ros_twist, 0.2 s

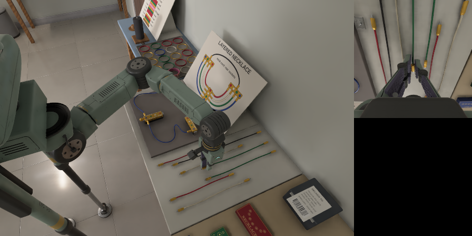R 678 -162 842, 1 0 -100, 7 -100 0, 7. Base. Camera 441 -496 1593, 21 61 -77, 94 -35 -2

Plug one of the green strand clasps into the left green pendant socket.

twist: {linear: {x: -0.055, y: 0.001, z: 0.239}, angular: {x: -0.21, y: -0.11, z: 0.00}}
gripper: {position: 0.000}
cmd_vel: {linear: {x: 0.000, y: 0.000}, angular: {z: 0.00}}
